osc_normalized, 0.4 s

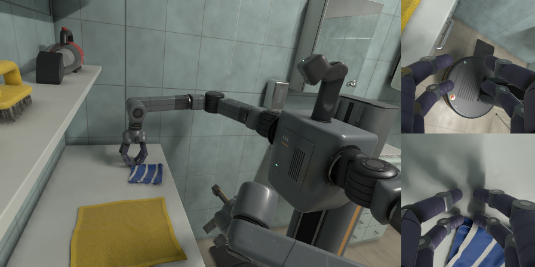R 635 -469 883, 3 -7 -100, -98 -17 -2, 15, tips 22 -17 176, 22 17 176, -22 16 176, -22 -17 176. L 396 92 955, -14 -63 -76, -86 -30 40, 45, tips 22 32 176, 22 -33 176, -22 -32 176, -22 32 176. Camera 690 588 1445, -32 -88 -35, -95 30 11

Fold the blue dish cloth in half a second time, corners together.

[-0.093, 0.033, 0.085, -0.010, 0.028, -0.034, 0.71, 0.000, -0.011, 0.000, 0.000, 0.008, 0.000, 0.000, 0.000, -0.003, 0.000, -0.011, 0.001, 0.000, 0.000, 0.000, 0.000, 0.000, 0.000, 0.39, 0.000, 0.000, 0.000, 0.000, 0.000, 0.000, 0.000, 0.000, 0.000, 0.000, 0.000, 0.000]
